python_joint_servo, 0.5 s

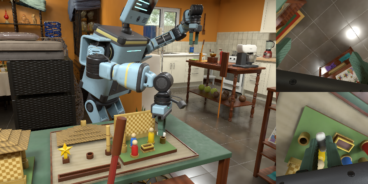R joints 101 52 -86 65 -94 83 7, 581 -458 100, 1 0 -100, 11 -99 0, 15. L joints 140 42 -84 89 -67 115 -127, 468 251 448, 0 0 -100, 0 100 0, 110. Torso joints 449. Base. Camera 907 -1187 467, -50 83 -25, 85 52 2
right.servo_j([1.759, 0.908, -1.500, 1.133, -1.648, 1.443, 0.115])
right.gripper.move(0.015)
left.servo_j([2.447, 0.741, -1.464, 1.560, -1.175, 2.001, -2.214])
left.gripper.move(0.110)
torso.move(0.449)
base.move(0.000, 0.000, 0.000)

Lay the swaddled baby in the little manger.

right.servo_j([1.779, 0.967, -1.532, 1.164, -1.622, 1.444, -0.286])
right.gripper.move(0.000)
left.servo_j([2.444, 0.741, -1.465, 1.561, -1.176, 2.000, -2.215])
